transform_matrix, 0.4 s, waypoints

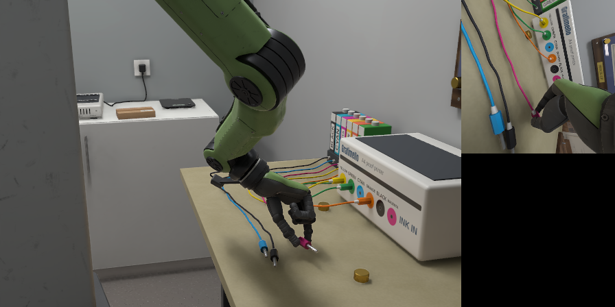R 92 -536 38, -59 -4 -80, 6 -100 0, 2, tips 15 36 124, 16 62 126, 7 44 68, -10 41 60. Base. Camera -643 -54 461, 87 -40 -28, -42 -91 -1
matrix: 0.803 0.064 -0.592 0.092 0.049 -0.998 -0.041 -0.536 -0.594 0.004 -0.805 0.038; gripper: 0.002; thumb: 0.015 0.036 0.124; index: 0.016 0.062 0.126; middle: 0.007 0.044 0.068; ring: -0.010 0.041 0.060
base: 0.000 0.000 0.000

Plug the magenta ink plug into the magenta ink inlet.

matrix: 0.723 0.316 -0.614 0.091 0.252 -0.949 -0.191 -0.565 -0.643 -0.016 -0.766 0.079; gripper: 0.000; thumb: 0.016 0.042 0.123; index: 0.016 0.056 0.124; middle: 0.007 0.044 0.065; ring: -0.010 0.042 0.058
